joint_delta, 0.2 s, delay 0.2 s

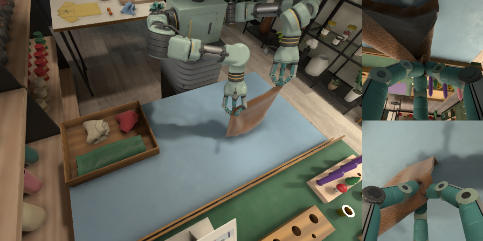R joints 109 22 -105 97 -122 89 28, 582 -77 157, 37 0 -93, -86 -37 -35, 7, tips 0 -14 145, 7 6 143, -11 3 143. L joints 113 29 -93 94 -122 105 162, 583 127 262, 38 -1 -93, -60 76 -25, 1, tips 0 11 145, 7 -2 143, -3 -6 142. Torso joints 287. Base. Camera 914 -519 742, -52 29 -81, 41 91 6

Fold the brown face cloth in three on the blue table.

R475515491584475505569493t500513493i489492493m515496492 L477528498601499500521499t500489494i486506492m510510491 B500500500
